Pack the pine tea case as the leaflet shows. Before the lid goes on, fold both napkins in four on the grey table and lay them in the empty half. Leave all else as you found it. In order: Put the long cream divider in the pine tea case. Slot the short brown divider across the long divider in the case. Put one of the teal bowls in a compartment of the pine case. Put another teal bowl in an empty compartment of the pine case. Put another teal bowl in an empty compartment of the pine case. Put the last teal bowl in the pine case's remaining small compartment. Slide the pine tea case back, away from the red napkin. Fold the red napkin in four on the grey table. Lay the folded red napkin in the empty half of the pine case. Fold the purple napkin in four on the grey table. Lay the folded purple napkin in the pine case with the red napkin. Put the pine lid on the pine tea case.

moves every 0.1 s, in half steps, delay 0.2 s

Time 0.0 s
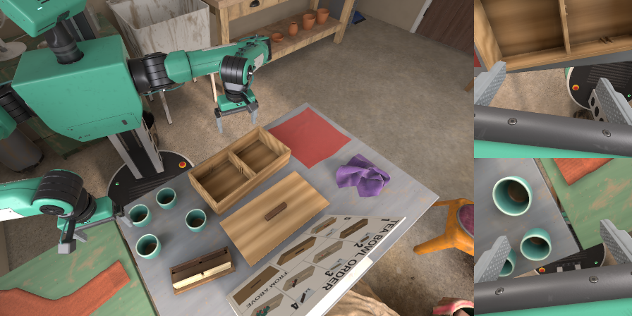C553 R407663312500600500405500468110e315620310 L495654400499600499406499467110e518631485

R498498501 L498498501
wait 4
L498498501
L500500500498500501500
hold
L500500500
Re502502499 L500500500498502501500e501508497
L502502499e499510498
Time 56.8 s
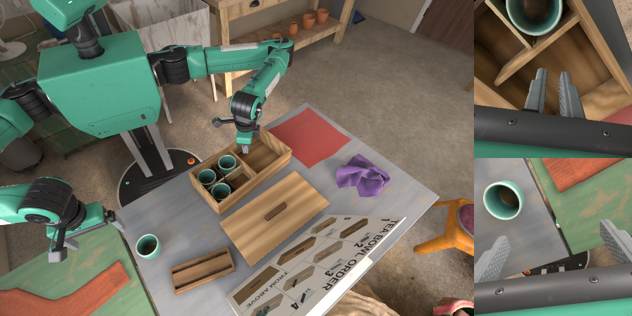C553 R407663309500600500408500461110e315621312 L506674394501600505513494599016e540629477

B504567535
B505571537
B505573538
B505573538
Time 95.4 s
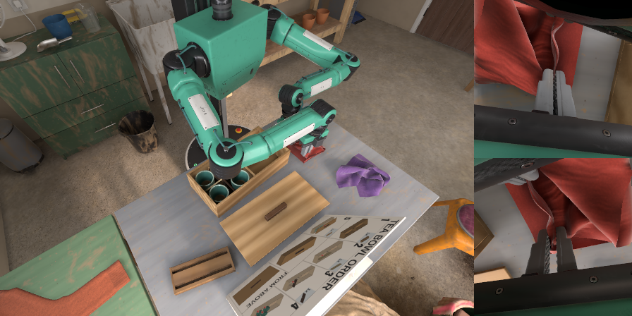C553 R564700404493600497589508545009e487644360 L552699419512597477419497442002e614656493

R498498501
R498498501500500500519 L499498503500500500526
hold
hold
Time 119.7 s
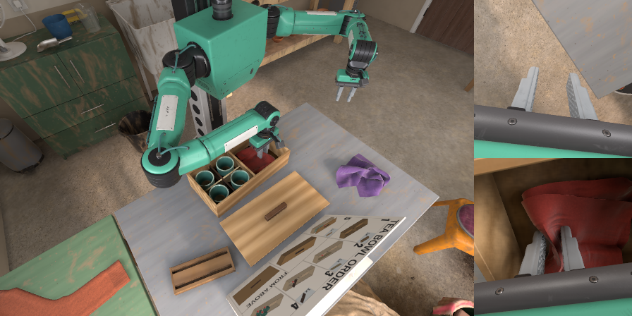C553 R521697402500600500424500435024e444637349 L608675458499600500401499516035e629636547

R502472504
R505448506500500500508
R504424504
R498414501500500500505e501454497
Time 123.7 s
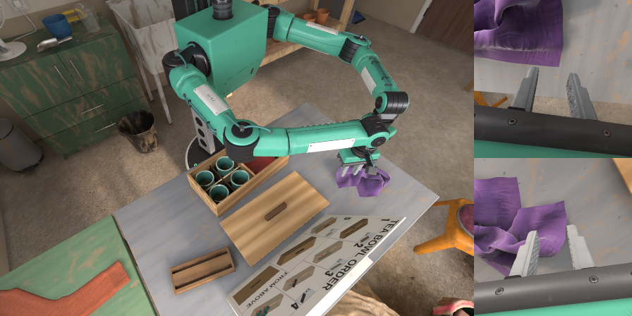C553 R594687370502600500401502489034e499630365 L620687402501600499447502585035e619639496

R491554491500498500500 L496552497e493520490
R492552493 L496550497500504500500
R494542496 L495540498
R495532498 L496530502
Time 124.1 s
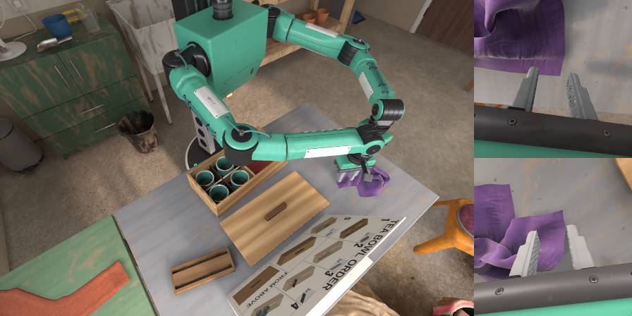C553 R593695369502600500401502488034e498634365 L619696401501600499448501585035e619642496

R497524499 L498524501
R498520501 L499522503
R499512503 L498514501
hold
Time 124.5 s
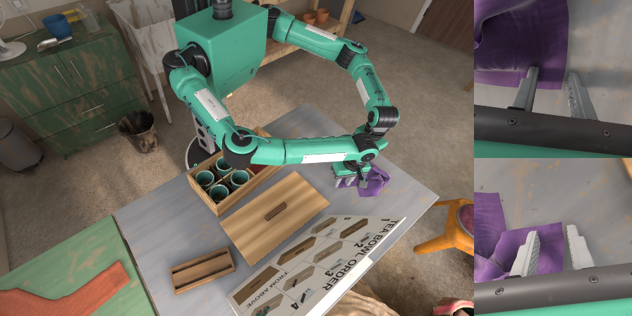C553 R592702368502600500401502488034e498638365 L619702401501600499449502586035e618645495

hold
R500506500501498502490 L499512503503498501489
R500508500501496502479 L499510503503496501478
R498508501500496500500 L499510503503496501500
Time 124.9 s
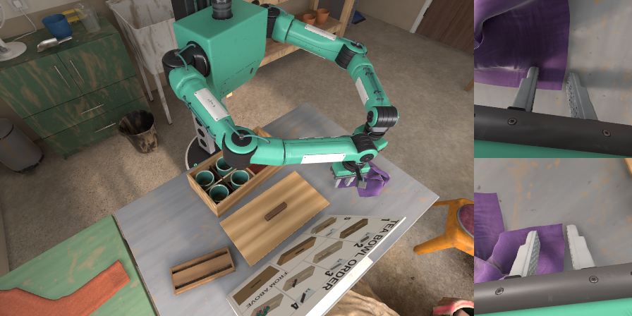C553 R592703369502600500401502488034e498639365 L619702401501600498449503586032e618645495

R496508502500496500493 L498510505501496502493
R496508502501496502493 L498510505501496502494
L498510505503496501495
L499510503503498501500
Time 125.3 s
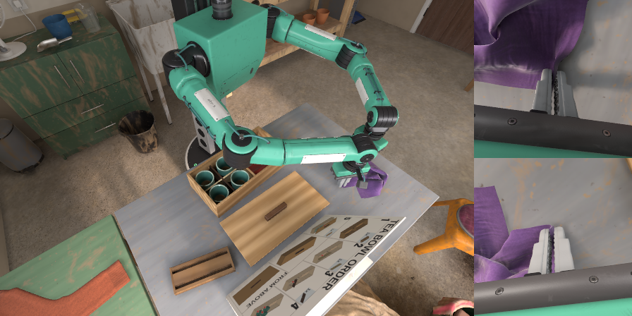C553 R592703368503600500401503485005e498639365 L619702401502600497446503584005e618645495

L499510503
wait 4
R496484502 L499484503
R496456502 L499458503
R495426503500510500495 L501426502
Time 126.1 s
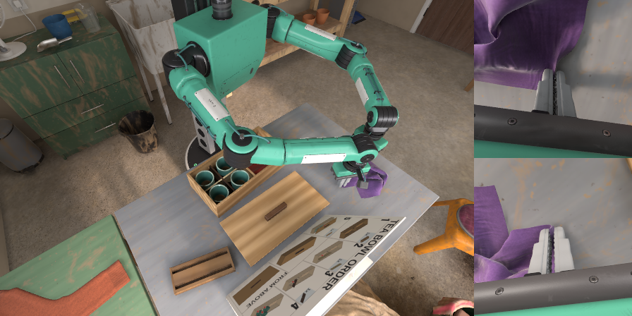C553 R592703368502600500401502485005e498639366 L619702401502600498446502584002e618645495

R493410504500524500500 L501410502500498500500
R488398504500540500500 L504396498e500446487
R488392504501552502500 L506392495501498502500e496440484
R488384504501558502500 L509384496
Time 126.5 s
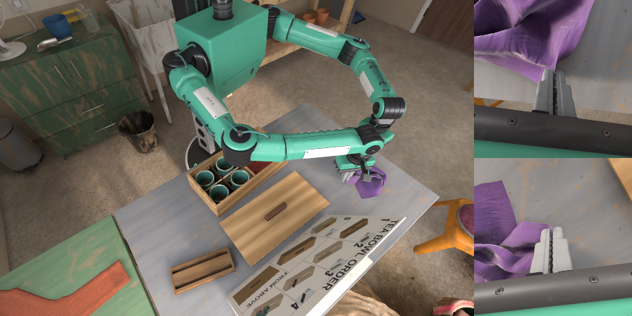C553 R592690369502600500400502493002e497632364 L620689401501600498445502583002e619640495

R487384506501560502500 L508384498503496501500
R487384504499560503500 L508384498
R487384504501560502500 L507384496500496500500
R487386504500558500500 L507386496500496500500e480434478
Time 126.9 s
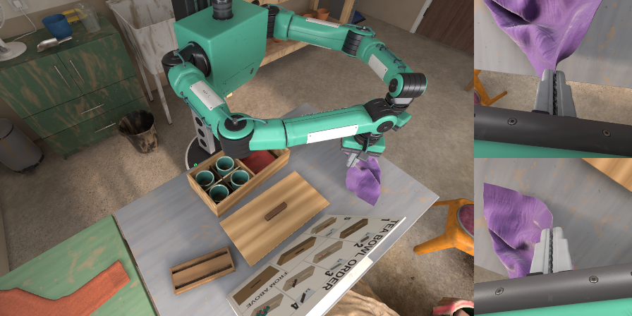C553 R590668369501600500405501532002e496621364 L622666400500600499443501582002e618627492

R487390504500558500500 L508392498e478418478
R479430512501548502500 L500430509502498499500e487442497
R472476520501538502500 L495474522
R468526525500522500500 L492524533
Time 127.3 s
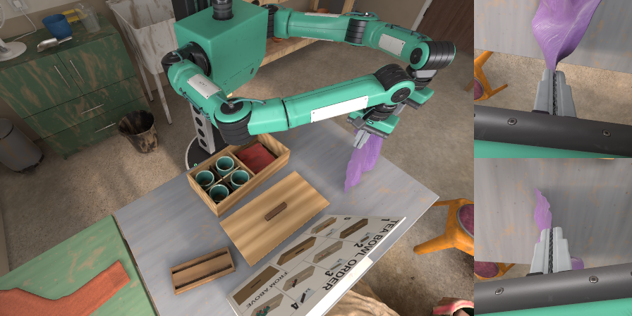C553 R587644370501600500427500568002e496609365 L624643399500600500441500581002e615613489

R470556529 L487556538
R467570532 L480570541
R463568538 L474568546
R459566547 L469564554
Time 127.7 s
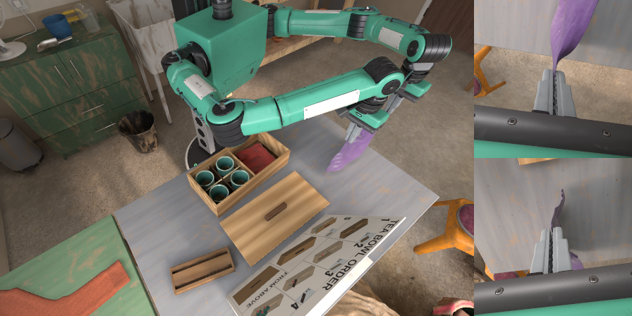C553 R581646374501600500440500580002e491610362 L622645405501600500441500581002e618614495

R457564553 L464562558e524536553
R456560555 L461560557e520534550
R455560558 L460560558e518534549
R457558557e482526491 L460560558
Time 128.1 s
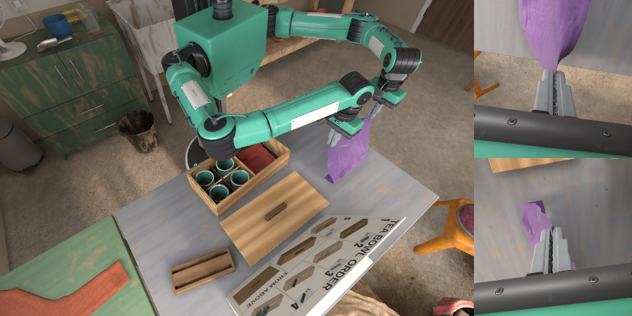C553 R573660383501600500440501580002e484618358 L616659415500600500441500581002e624622506

R457562557501500502500 L460560560
R456558555 L460558558500498500500
R456560555 L458562559
R455556558 L458558559500500500500
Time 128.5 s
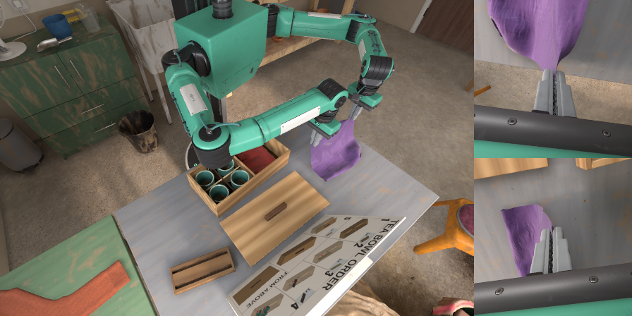C553 R564673395500600500440501580002e480623355 L607672427500600500441500581002e627628517

R454552561 L460552562
R454544561 L458544563
R455534558 L457536562
R453528559 L457528562
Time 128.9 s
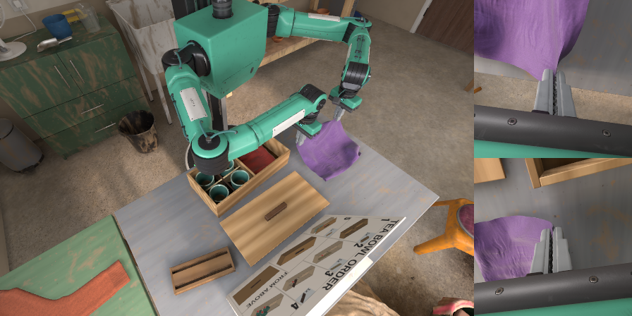C553 R555685407500600500440500580002e478630355 L598685439500600500441500580002e629635527

R453524559 L457524562
R452524562 L457522562
R452522562e514514506 L457522562
R453522559 L458522563e500508536
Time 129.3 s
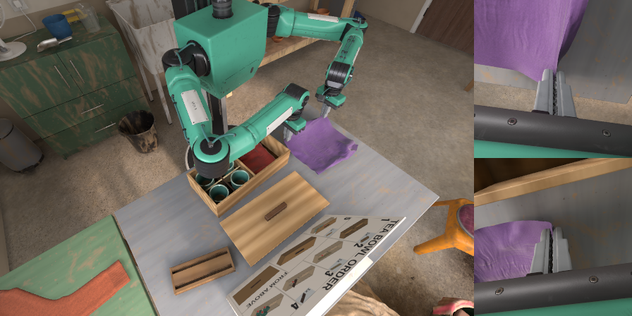C553 R546692419500600500440500580002e478635355 L589692452500600500441500580002e629639536

R453520559 L458522563
R455520558 L458518559
R461516548 L465516551
R484496517 L487494520
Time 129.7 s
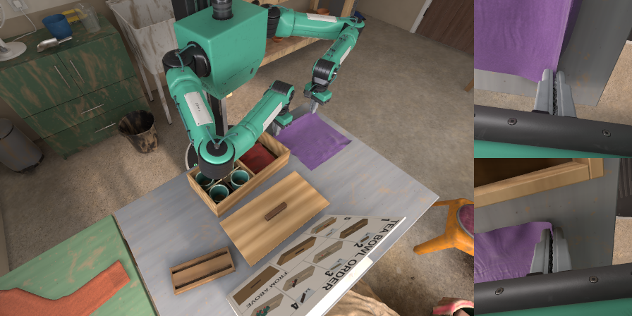C553 R537696430500600500440500580002e481638356 L581696464500600500441500580002e629642544

R508472485 L511470486
R525454461 L527452460501500497500
R532446448 L535446449
R540446440 L542448441
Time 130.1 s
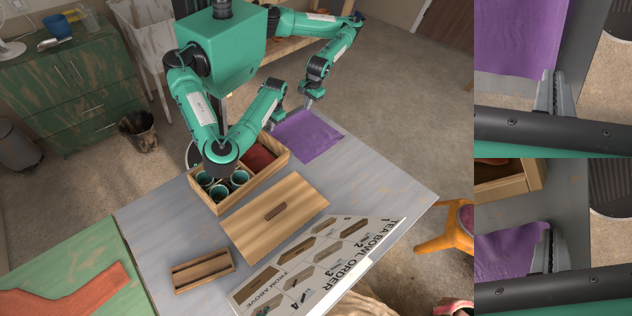C553 R532696436500600500440500580002e483639357 L577696470499600500441500580002e629642547

R546456435 L546456435500500500500
R549474429 L549474429e501486457
R552492425 L551492428e498490452
R548516429e492500497 L547516432
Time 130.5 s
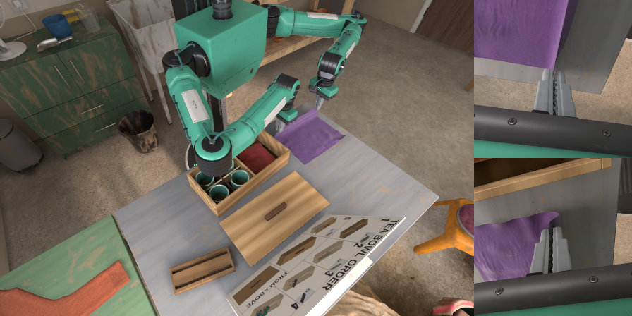C553 R541686425500600501440500580002e479632355 L585686458500600500441500580002e629637539

R543534438 L541534439
R537538448 L535540449
R529536459 L529538459
R515522477 L515522477
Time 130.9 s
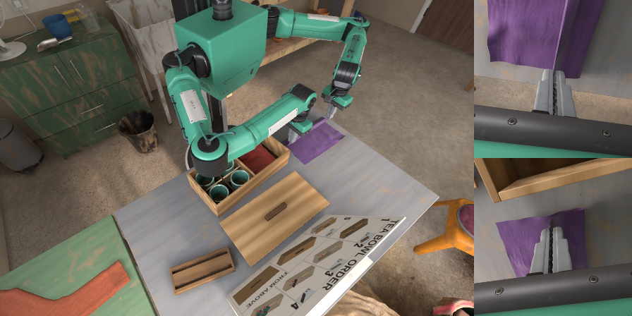C553 R550688412500600501440499580002e477632354 L595687445500600500441500580002e629637530

L505508493
hold
R498498501
hold
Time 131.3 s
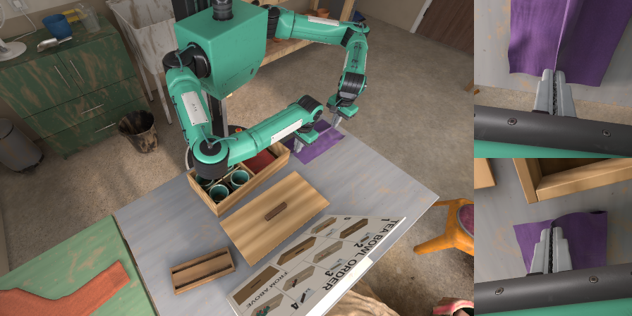C553 R556694405500600500440500580002e477635355 L600694438500600500441500581002e628640527

hold
hold
R513510489 L509510487
R527524478 L521522470
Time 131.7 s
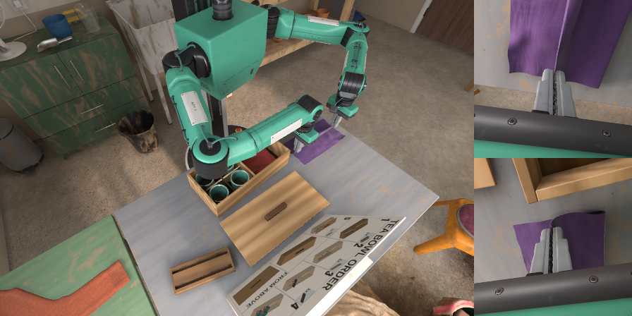C553 R556694405500600500440500580002e477635355 L600694438500600500441500581002e628640527

R533530472 L527530460
R530526476 L524526463500500500500
R518514487 L514514479
R505504497
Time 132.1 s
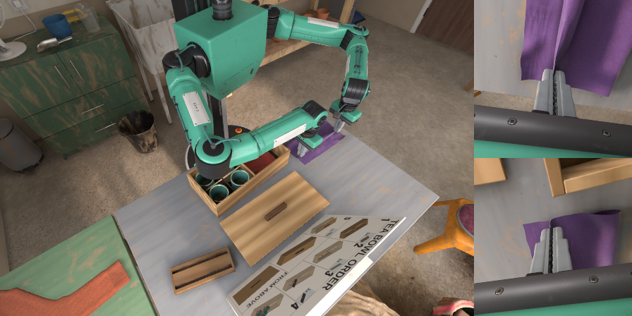C553 R560698401500600500440500580002e479637356 L604698433500600500441500580002e628642523

hold
hold
hold
hold
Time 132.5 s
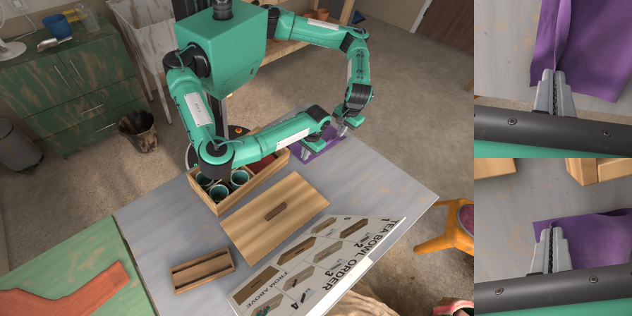C553 R563700399500600500440500580002e481638356 L606700431500600500441500581002e627643521

R498498501500500500526 L498498501500500500526
hold
hold
hold
R501498497499500498500 L501498497497500499500
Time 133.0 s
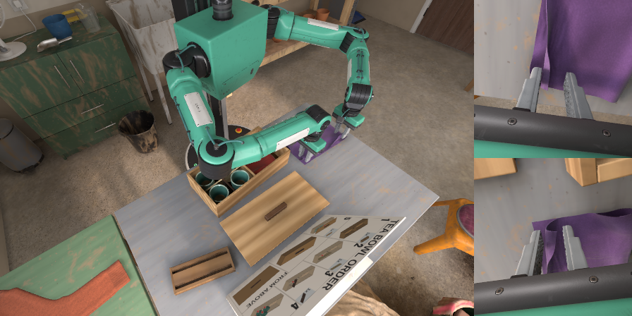C553 R563700399500600500440500580028e481638356 L606700430500600500441500581028e627643521

R509492487489500492500 L509492487490500494500
R516488474479500486500 L517488476481500485500
R520496472476500483500 L522496471475500481500
R518506473478500482500 L518504473476500483500
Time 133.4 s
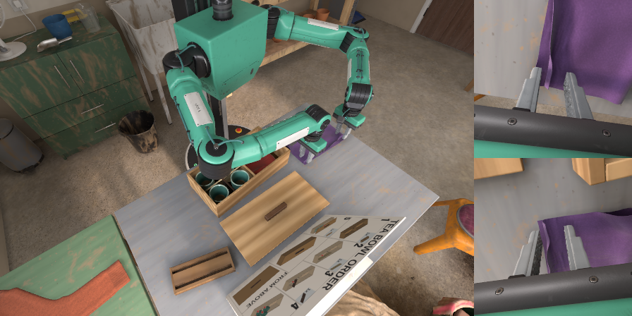C553 R564700397504600495440506580028e480637356 L608699428503600496441505580028e627643521

R512486483485500487500 L512482483484500490500e502488504
R506454495493502495500 L500448496494496496500e504476503
R512438510500514500500 L487436520499478503500e504476509
R523446524504528503500 L472450543500458509503e505486520
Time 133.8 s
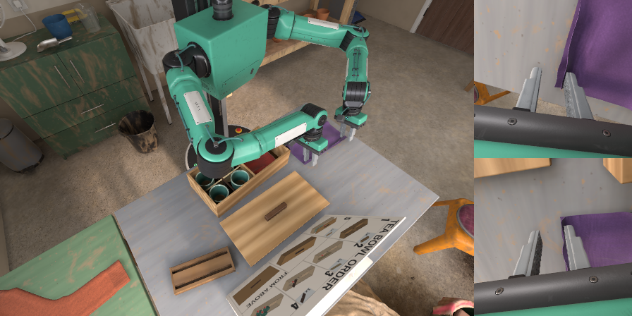C553 R568698393514597482442522578028e480635356 L611697424513598482442522578028e628642523

R539466539504546504500 L461474562498438514500e505500533
R552482550506562504503 L451492573498426519500e504510540
R558494558507568501500 L448502579496420520500
R557496561507570501500 L446502580494418519500
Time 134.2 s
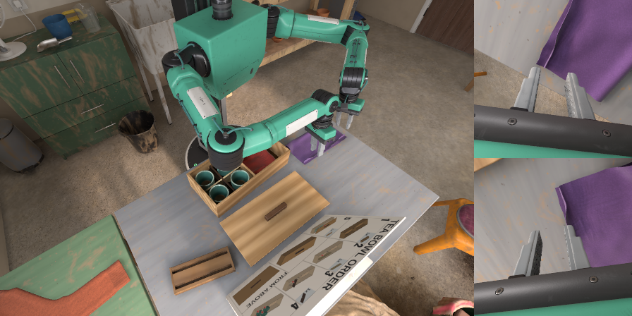C553 R574688398507598482462519591029e488630359 L605688433511598485418518554031e629639528

R557496561509570500500 L445500579490418516500
R559496560508570498500 L448500575487418515503
R558496558507570496500 L453500568484418512500
R559496560507570496503 L463500556485422510500
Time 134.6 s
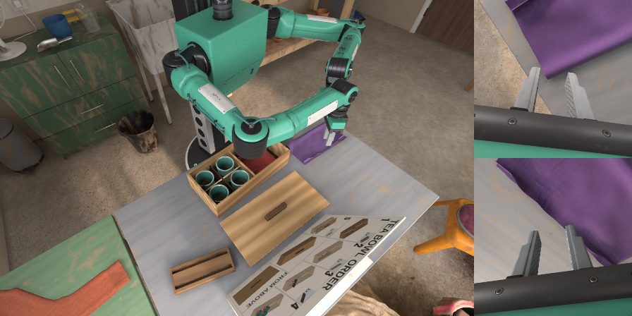C553 R586688411498599487512513598031e505633370 L594689449507598484400507498031e629642540

R561496559507570496500 L486494521486434507500
R560496557506568495500 L511488481489452505500e499502494
R555496553505564493500 L529486454495472503500e504496476
R547496546505554493500 L532488448e504494467
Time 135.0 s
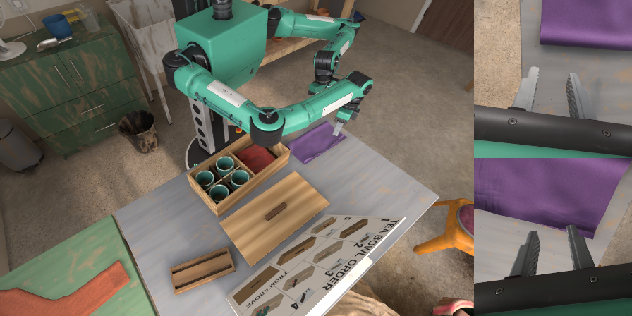C553 R599687424495600494559508581034e518635382 L588688458511597477414497449034e628646550

R527498527503532496500 L521494465
R509498509501512497500
hold
R496498500
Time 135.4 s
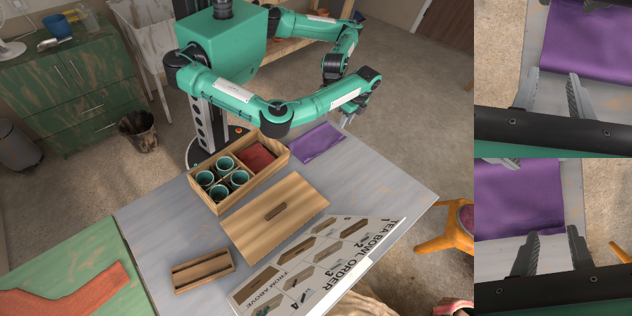C553 R608687432496600498581504558034e526636392 L594687449511597477418496442034e628645544

hold
R498498501
R498510501 L500508500
R499530503 L504528500499502498500
R499546503500502500500 L506544499499504498500
